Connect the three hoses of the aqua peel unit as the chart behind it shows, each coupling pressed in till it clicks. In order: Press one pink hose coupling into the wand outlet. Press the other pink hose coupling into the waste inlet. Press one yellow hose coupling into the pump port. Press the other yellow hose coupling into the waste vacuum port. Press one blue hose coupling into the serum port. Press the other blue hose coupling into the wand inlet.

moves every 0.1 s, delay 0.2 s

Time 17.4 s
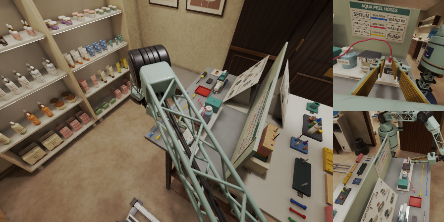C548 R527669386582524447446500416026e490560358

R510492531510511512500
R512493531511512511505
R513492531511512511500
R514494531511512511500
R516494530512512510500
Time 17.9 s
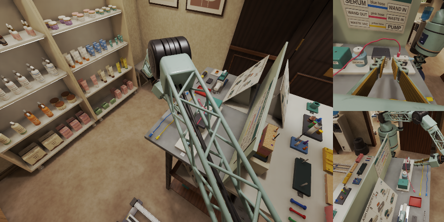C548 R530664404561549438428500430029e507555363

R517495530513512510500
R517495530514512510500
R517496531514512509500
R517497530515512508500
R517498530515512508500
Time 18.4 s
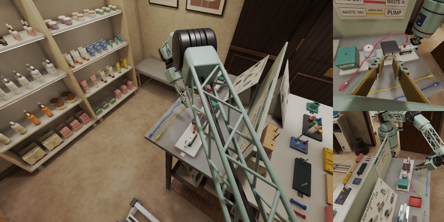C548 R539661420537571440415500448031e526549366

R518497530515511507500
R519498531516512507500
R518499530517512506500
R518499530517512505500
R518500531517512505500
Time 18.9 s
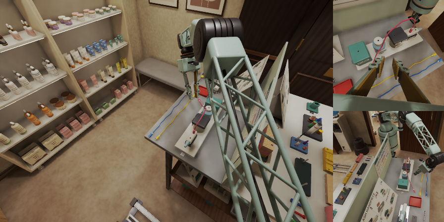C548 R548660436515588455405500468031e542541364

R519502531517512504500
R519503530518512503500
R518505530518512503500
R519508532517511502500
R519512532516510501500
